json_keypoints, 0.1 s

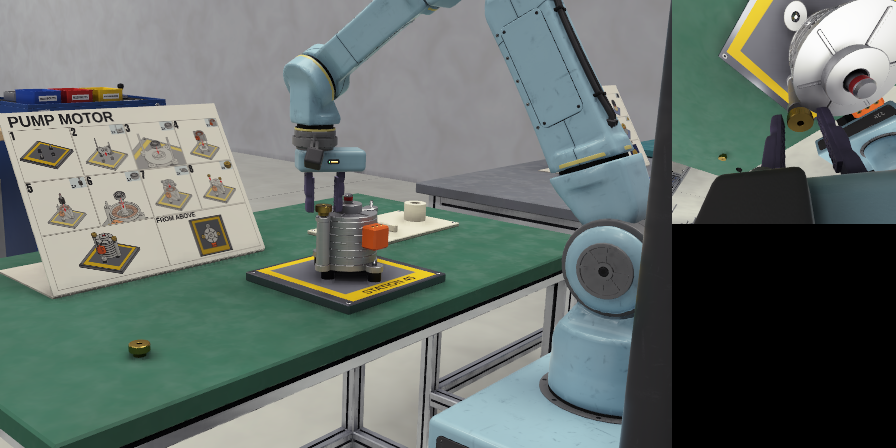R 530 59 138, 0 0 -100, -55 -84 -1, 33. Camera -304 899 382, 66 -71 -23, -73 -69 2
{"arm": {"points": [529.0, 58.2, 258.5, 544.2, 80.9, 138.6, 514.9, 36.3, 138.3]}}

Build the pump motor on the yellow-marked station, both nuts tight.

{"arm": {"points": [522.5, 61.7, 258.3, 524.8, 88.0, 138.2, 519.8, 34.8, 138.4]}}
